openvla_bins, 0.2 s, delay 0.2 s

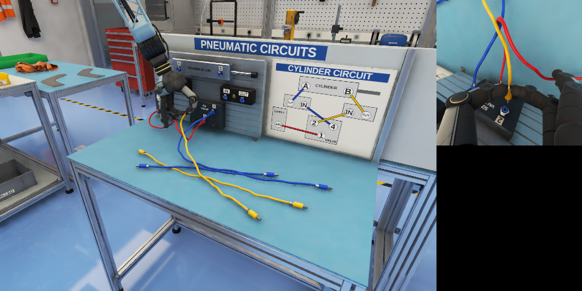R -124 -123 1024, 41 84 36, -84 20 51, 4, tips 0 -15 157, 30 95 176, 0 12 159, -30 95 176. Base. Camera 1268, -1 -88 -48

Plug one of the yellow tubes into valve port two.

128 128 128 128 128 128 0 128 128 128 128 128 128 128 128 128 128 128 128 128 128 128
